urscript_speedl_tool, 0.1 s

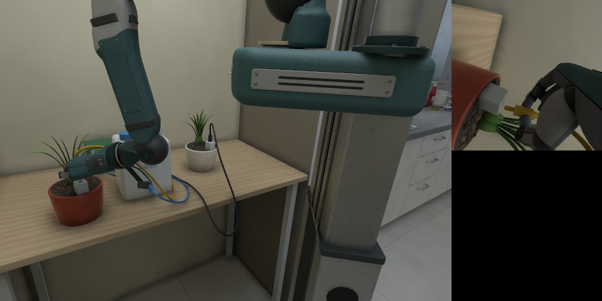R -380 309 630, -68 38 63, -70 -6 -71, 3, tips 13 31 108, 19 53 109, 7 45 63. Base. Camera 466, 1 35 94, 100 -4 0

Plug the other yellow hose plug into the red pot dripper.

speedl(in_tool([-0.007, 0.004, -0.004, -0.01, 0.06, 0.32]), a=5)
rq_move(255)
set_thumb([0.000, 0.000, 0.000])
set_index([0.000, 0.000, 0.000])
set_middle([0.000, 0.000, 0.000])
set_base([0.000, 0.000, 0.00])
